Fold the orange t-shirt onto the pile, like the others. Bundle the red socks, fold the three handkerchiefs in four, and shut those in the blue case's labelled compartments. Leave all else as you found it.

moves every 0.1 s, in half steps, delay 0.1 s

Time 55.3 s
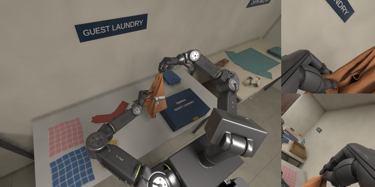C550 R537624400443582489420442484000t511538603i518540605m503541606r489538602l477539592e640636383 L525672399586510549550500413000t512466605i518458606m502458605r490462603l477460591e458652297

R500506500 L474478473500504504500e488472472
R501510503500496500500 L461468464498508508500e483460458
R500510504500494500500 L456464461497510510500e481462450
R501512505500494500500 L453460457494512510500e480468442
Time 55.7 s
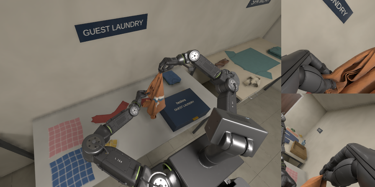C550 R538626400444582488420442483000t511538603i518540605m503541606r489538602l477539592e640637383 L521669395587513547547501412000t512466605i518458606m502458605r490462603l477460591e457648293

R500512507500494500500 L452456456493512512500e481476438
R502512508502494501500 L455454453493512512500
R501512510502494501500 L463452453495514513500
R505512512500494500500 L474452453495514513500e490488450
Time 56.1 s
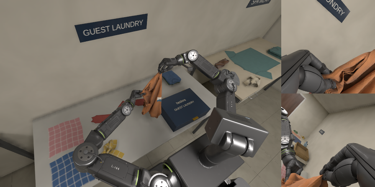C550 R538628402444582486421442480000t511538603i518540605m503542606r489538602l477539592e639638384 L512662387589521540541500409000t512466605i518458606m502458605r490462603l477460591e453642282

R505514515501494498500 L489450455495514513500e495480460
R507514520501494498500 L507450456494514515500
R507514525500494500500 L523448456494516518500
R507512527500494500500 L537446457496516519500
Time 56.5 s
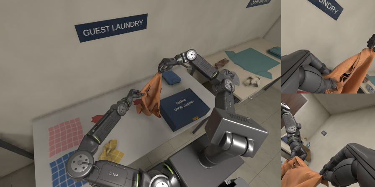C550 R538631406445582484422443476000t511538603i518540605m503542606r489538602l477539592e636640385 L511653378590531531532500405000t512466605i518458606m502458605r490462603l477460591e452635273

R507514527500494500500 L545446459496516519500i495528483
R507512527500494500500 L553450461493516519500
R507512527 L558454464494514518500
R507510525500496500500 L564460470495512516500
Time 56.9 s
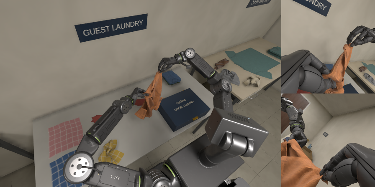C550 R540633411445582481423442474000t511538603i518540605m503542606r489538602l477539592e633642386 L519644371588542521523500403000t513466605i519458606m502458605r490462603l477460591e455625270

R506508522 L567466476497510512500
R505506519 L573476482
R505504515 L576482489
R503504511 L580488493499502502500
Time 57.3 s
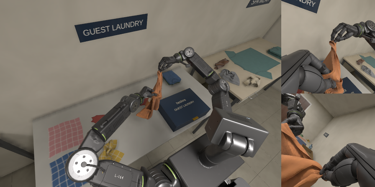C550 R540635416446582480423442473000t511539603i519541605m503542606r489538602l477539592e631642387 L532640368586548517519500402000t513466605i519457606m502458605r490462603l477460591e461615272

R504504509 L583490497499502502500
R505504512 L584492498
R505504512 L586494499502502501500t508457468
R505502512 L584494498502504501500
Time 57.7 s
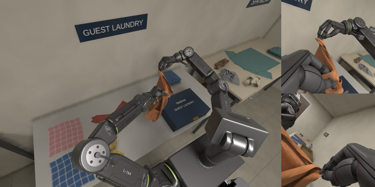C550 R541636418446582480423442473000t512539603i519541605m503542606r489538602l477539592e630643387 L544638368586548516518500402000t513466604i519457606m502458605r490462603l477460591e469605276

R504502509 L583494497
R502502508 L578494497499502502500
R500504507503500499500 L575494497
R501504510i495474484 L571494497502502501500
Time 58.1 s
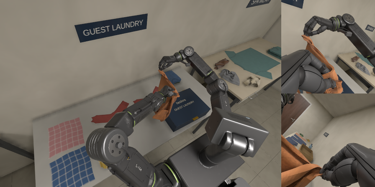C550 R542636419446582480423442473000t512539603i519541605m503541606r489538602l477539592e629643387 L560638369586550515517499402000t513465604i519456606m502458605r490462603l477460591e486592281

R501504510 L563496495
L543498493
Rt508539470
L509498492500502500500i495534481
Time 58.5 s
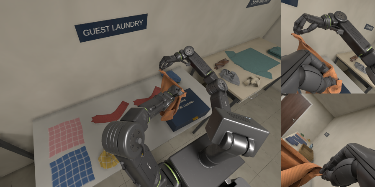C550 R543637421446582480423443472000t512539603i519541605m503541606r489538602l477539592e628643387 L567637369585550515517500401000t514461603i519452607m502458605r490462603l477460591e494588283

Lt506462470
hold
hold
hold
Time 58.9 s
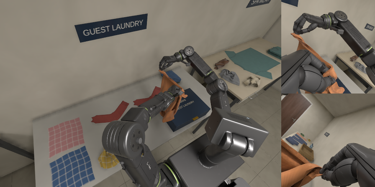C550 R543637420447582480423443472000t512539603i519541605m503541606r489538602l477539592e629643387 L567637369585550515517499402000t515461603i518451607m502458605r490462603l477460591e494588283

hold
hold
hold
hold
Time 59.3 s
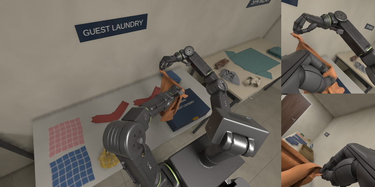C550 R543637420446582480423443472000t512539603i519541605m503541606r489538602l477539592e628643387 L567637369585550515517499402000t515461603i518451607m502458605r490462603l477460591e494588283

hold
hold
hold
hold
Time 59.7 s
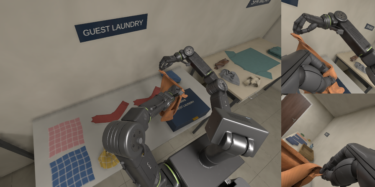C550 R543637420447582480423443472000t512539603i519541605m503541606r489538602l477539592e629643387 L567637369585550515517499402000t515461603i518451607m502458605r490462603l477460591e494588283

hold
hold
hold
hold
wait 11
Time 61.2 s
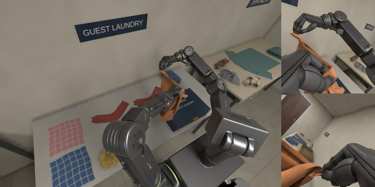C550 R543637421446582480423443472000t512539603i519541605m503541606r489538602l477539592e628643387 L567637369585550515518499402000t515461603i518451607m502458605r490462603l477460591e494588283

hold
hold
L506498490i495536480
hold
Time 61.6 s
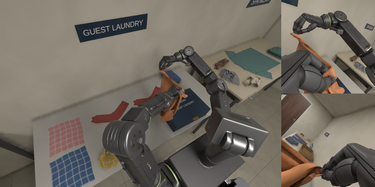C550 R543637421446582480423443472000t512539603i519541605m503541606r489538602l477539592e628643387 L567637369585550515518499402000t515461603i518451607m502458605r490462603l477460591e494588283

hold
hold
hold
hold
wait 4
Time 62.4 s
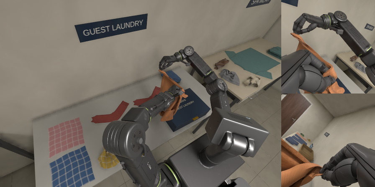C550 R543637421446582480423443472000t512539603i519541605m503541606r489538602l477539592e628643387 L567637369585550515518499402000t515460603i519451607m502458605r490462603l477460591e494588283

hold
hold
hold
R507504504 L515504497502504501500
R519510507 L524508502502506501500
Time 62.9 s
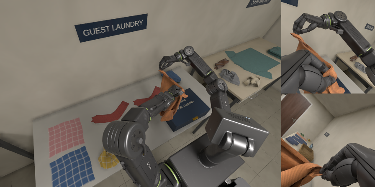C550 R543637420447582480423443472000t512539603i519541605m503542606r489538602l477539592e629643387 L567637369585550515517499402000t515460603i519451607m502458605r490462603l477460591e495588283

R527514509 L532512509502508501500e507512536
R533516507 L535514511e507514539
R533514507 L534514513503506499500e512512539
R529514505 L531512511503506499500e514508536
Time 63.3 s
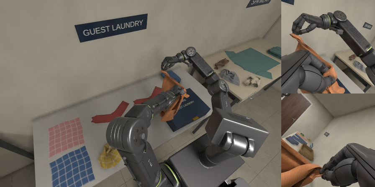C550 R548639422446582480423443472000t512539603i519541605m503542606r489538602l477539592e633645387 L572640372585550512515499401000t515461603i519451607m502458605r490462603l477460591e497589289

R519508504 L521506503
hold
hold
hold
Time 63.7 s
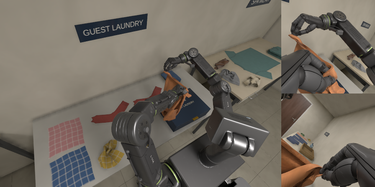C550 R552641422446582480423443472000t512539603i519541605m503541606r489538602l477539592e635646386 L575641374586550511513500401000t515461603i519451607m502458605r490462603l477460591e499589291

hold
hold
hold
hold
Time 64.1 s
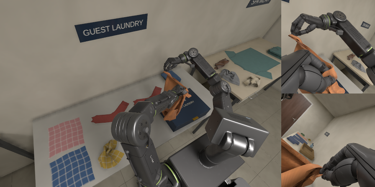C550 R552641422446582480423443472000t512539603i519541605m503542607r489538602l477539592e635646386 L575641374586550511513500401000t515461603i519451607m502458605r490462603l477460591e499589291

hold
hold
hold
hold
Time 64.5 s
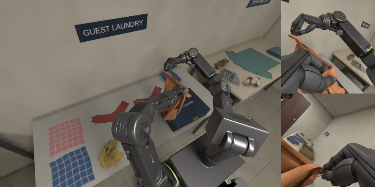C550 R552641422446582480423443472000t512539603i519541605m503542607r489538602l477539592e635646386 L575641374586550511513500401000t515461603i519451607m502459605r490462603l477460591e499589291

hold
hold
hold
hold
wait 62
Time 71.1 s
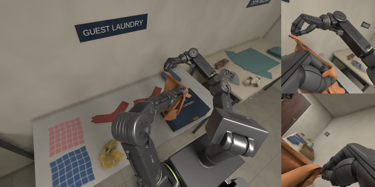C550 R552641422446582480423443472000t512539603i519541605m503542607r489538602l477539592e635646386 L575641374586550511513500401000t515461603i519451607m502459605r490462603l477460591e499589291

hold
hold
hold
hold
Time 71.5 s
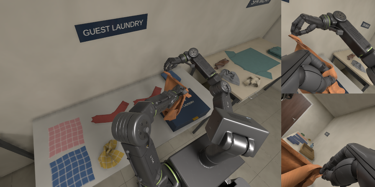C550 R552641422446582480423443472000t512539603i519541605m503542607r489538602l477539592e635646386 L575641374586550511513500401000t515461603i519451607m502459605r490462603l477460591e499589291

hold
hold
hold
hold
hold
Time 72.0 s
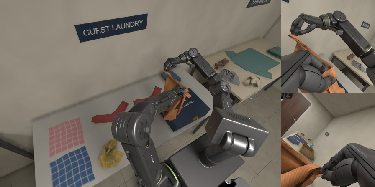C550 R552641422446582480423443472000t512539603i519542605m503542607r489538602l477539592e635646386 L575641374586550511513500401000t515461603i519451607m502459605r490462603l477460591e499589291

hold
hold
hold
hold
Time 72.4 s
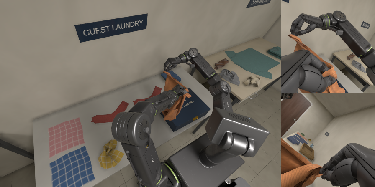C550 R552641422446582481423443472000t512539603i519542605m503542607r489538602l477539592e635646386 L575641374586550511513500401000t515461603i519451607m502459605r490462603l477460591e499589291

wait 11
R496502495 L493492496
R493504492500504500500 L479486500
R488508489501504498500 L462476506501500503500
R484510484502506497500 L447468508
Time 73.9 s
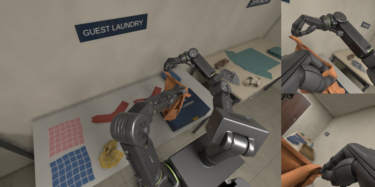C550 R551641422446582481423443473000t512539603i519542605m503542607r489538602l477539592e636646386 L573640374586550511513500401000t515461603i519451607m502459605r490462603l477460591e495591291

R482512480 L437466512500500504500i494535480
R483512478502506497500e511498497 L435464513
R484514479502506497500 L434464515500500504500
R486512480502506497500 L434462515501498503500
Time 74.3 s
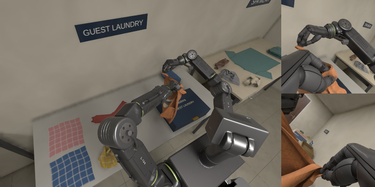C550 R548644419447583483421445475000t512539603i519542605m503542607r489538602l477539592e638646386 L563634377584552511514500401000t515460603i520451607m502459605r490462603l477460591e484597289

R486512480502504497500 L436462514500498504500
R487512479500504496500 L436462514
R484512479500504496500 L436464514500498504500
R484512479500506496500 L434464515
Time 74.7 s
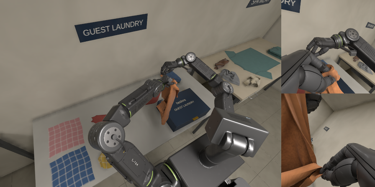C550 R546646417449585485419447477000t512539603i519542605m503542606r489538602l477539592e639646385 L551628380583555512514500401000t516460603i520452607m502459605r490462603l477460591e476603289

R484512479502506497500 L435464513501498503500
R486512480502506497500 L437464512501498503500
R489510482502504497500 L448470509
R492506486 L461476507501500503500
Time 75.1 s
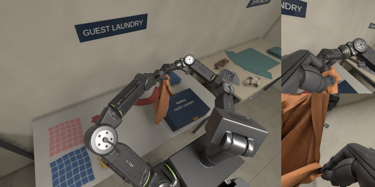C550 R544648414450586488417449479000t512539603i519542605m503542606r489538602l477539592e640647385 L541623383582556513516500401000t516460603i520452607m502459605r490462603l477460591e473607288

R494502490 L477484503
hold
L497498498
hold
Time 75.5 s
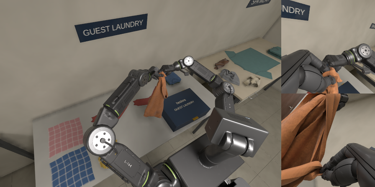C550 R542649413451586488416450479000t512539603i519542605m503542606r489538602l477539592e640647385 L536620385581557513515500401000t516460603i520452607m502459605r490462603l477460591e471609289

hold
L500498496
R499500497t507536473i495475485m502486491r500502501l500502500
Rt504518489i498491495m501500497r499512503l497510502
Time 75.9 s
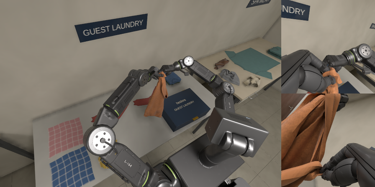C550 R542649413451586488416449479000t512539603i519542605m503542606r489538602l477539592e640647385 L536620385581557513516500401000t515460603i520451607m502459605r490462603l477460591e471609289

Rt501487501i500514501m500517500r498526502l497525502
Rt500468501i499529500m501526499r500528500l500530500
Rt501462501i497529499m501525499l502524498
Rt500472500i497522498m501517499r502509498l503512498
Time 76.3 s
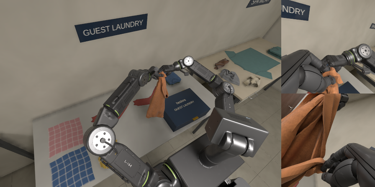C550 R542650413451586488416450479024t513523604i519560607m503560606r488563604l474565594e640647385 L536620385581557513515500401000t515460603i520452607m502459605r490462603l477460591e471609289

Rt500489500i499508499r501506499l502506499
Rt500499500i500501500 Li493534481
hold
Rt500502500
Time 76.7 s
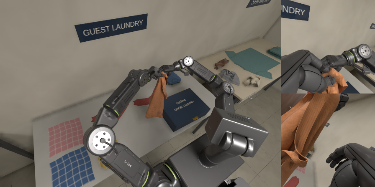C550 R542650413451586488416450479056t513505604i517573605m504572605r490571602l477574592e640647385 L536620385581557513515500401000t515460603i520452607m502459605r490462603l477460591e471609289

Ri500499500r500501500
hold
R505496499
R521486503500502500500
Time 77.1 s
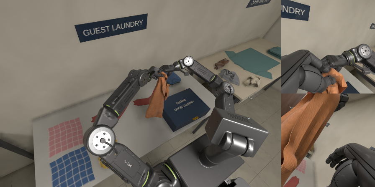C550 R542650413451586488416450479053t513506604i517572605m504572605r489572602l477574592e640647385 L536620385581557513515500401000t515460603i520452607m502459605r490462603l477460591e471609289

R538474510500504500500
R551466516500508500500
R560466516500508500500e530486488
R564474514500510500500 Le499506506
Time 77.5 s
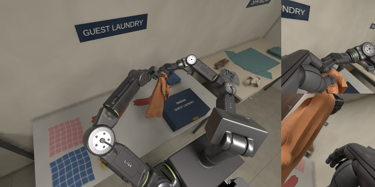C550 R548646415451586489416449481053t513507604i517572605m504572605r489572602l477574592e643646384 L536620385581557513515500401000t515460603i520451607m502459605r490462603l477460591e471609289

R565488508502510501500
R562510497500510504500
R557532485500510507500
R555552477499512509500
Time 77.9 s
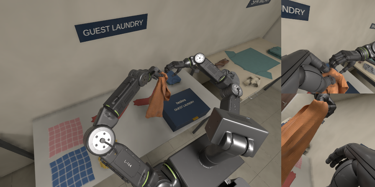C550 R560645417449585493415448487053t513507604i517572605m504572605r489572602l477574592e655647379 L536620385581557513515500401000t515460603i520451607m502459605r490462603l477460591e471609289

R553562473499512509500
R552568470498512511500
R550570469498512511500
R550570469498512511500 L498498496500498500500
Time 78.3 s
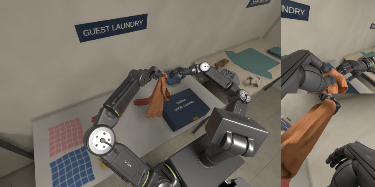C550 R569656413443582497418443494053t513507604i517572605m504572605r489572602l477574592e668653369 L536620385581557513515500401000t515460603i520452607m502459605r490462603l477460591e471609289

R548568470499510509500
R548566470499510509500
R544562472498510508500 L500498496
R539554476499510506500
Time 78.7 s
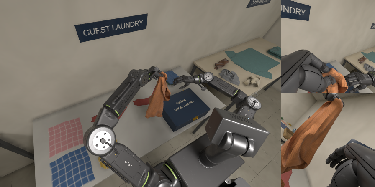C550 R578668408438578501422438500053t513507604i517572605m504572605r489572602l477574592e678655359 L536620385581557513516500401000t515460603i520452607m502459605r490462603l477460591e471609289

R530542480500506504500
R517524487
hold
hold
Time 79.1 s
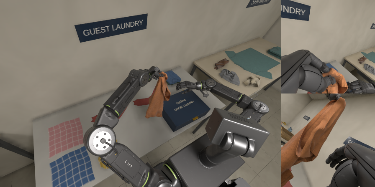C550 R583674405436576503424435503053t513507604i517572605m504572605r489572602l477574592e682654354 L536620385581557513516500401000t515460603i520452607m502459605r490462603l477460591e471609289

hold
R499498497
hold
hold
hold
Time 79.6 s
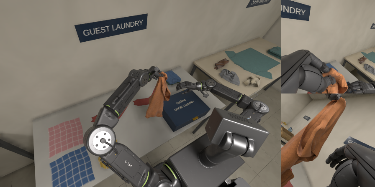C550 R583675405436577503423436503053t513507604i517572605m504572605r489572602l477574592e682654354 L536620385581557513516500401000t515460603i520452607m502459605r490462603l477460591e471609289

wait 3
R499498495
R497498494
hold
hold
R498498496
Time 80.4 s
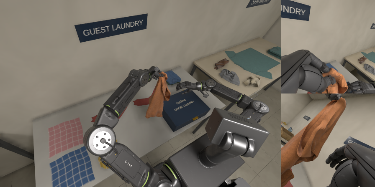C550 R582675405436577503423436503053t513507604i517572605m504572605r489572602l477574592e682654354 L536620385581557513516500401000t515460603i520452607m502459605r490462603l477460591e471609289

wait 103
Li493534481
hold
hold
hold
hold
hold
hold
hold
hold
hold
hold
hold
hold
hold
hold
L493500500500496500500
L485498505500490500500
L476498514500482500500i493535481
L468498519500476500500
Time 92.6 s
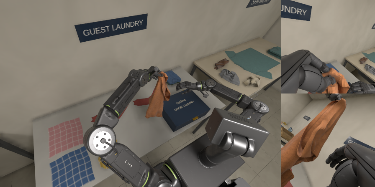C550 R582675405436577503424436503053t513507604i517572605m504572605r489572602l477574592e682654354 L535620386581557515518500402000t515460603i520451607m502459605r490462603l477460591e471608289

L464498523500472500500
L464498523502472501500
L464498523502472501500
L464498523500472500500
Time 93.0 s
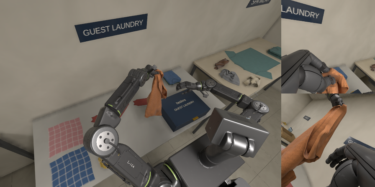C550 R582675405436577503424436503053t513507604i517572605m504572605r489572602l477574592e682654354 L529620391577557529535500406000t515460603i520451607m502459605r490462603l477460591e475603286

L463500525500470500500
L464498523500470500500
L470498520501474503500
L479498513500480500500
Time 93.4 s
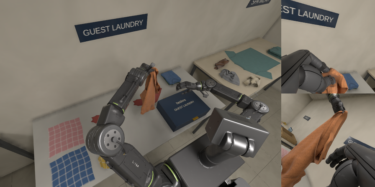C550 R582675405436577503423436503053t513507604i517572605m504572605r489572602l477574592e682654354 L523620396572557540549500413000t515460603i520451607m502459605r490462603l477460591e479599286

L487498506
hold
hold
hold
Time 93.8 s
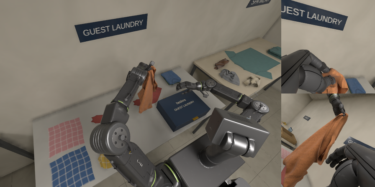C550 R582675405436577503424436503053t513507604i517572605m504572605r489572602l477574592e682654354 L520620398568557546556500417000t515460603i520452607m502459605r490462603l477460591e483596286

hold
hold
hold
L499498495
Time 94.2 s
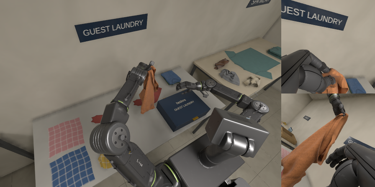C550 R582675405436577503424436503053t513507604i517572605m504572605r489572602l477574592e682654354 L520620398568557546556500417000t515460603i520452607m502459605r490462603l477460591e483596286

hold
hold
hold
R499500497498500499500
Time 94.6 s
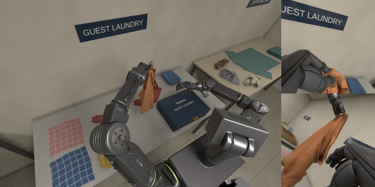C550 R582675405436577503423436503053t513507604i517572605m504572605r489572602l477574592e682654354 L520620398568557546556500417000t515460603i520452607m502459605r490462603l477460591e483596286

R499502495497502498500
R495508493492502493500
R490514490488504489500
R486522488486504485500
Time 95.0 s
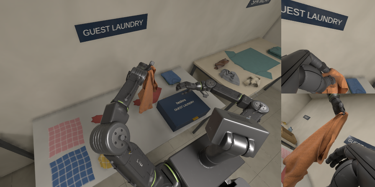C550 R582676405437578501422437505053t513507604i517572605m504572605r489572602l477574592e681655355 L520620398568557546556500417000t515460603i520452607m502459605r490462603l477460591e483596286

R484528488481506482500
R484532488477510480500
R481532489475516479500
R478534490474520478500
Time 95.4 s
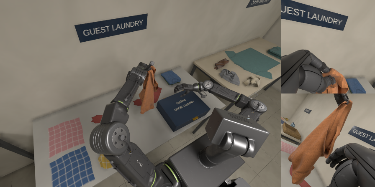C550 R580680403445583494417446514053t513507604i517572605m504572605r489572602l477574592e680655357 L520620398568557546556500417000t515460603i520452607m502459605r490462603l477460591e483596286

R474534492473524479500
R472532496473530482500e484518520 Le501500503
R470528499473536487500e483522518
R469526505472542493500e484526516
